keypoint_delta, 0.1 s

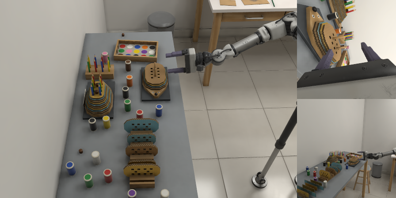R 97 918 1111, -99 15 -2, -15 -99 0, 83. Base. Camera 1032, 0 72 69, 100 0 0

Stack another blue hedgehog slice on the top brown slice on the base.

R497478481507506506499518516 B500500500
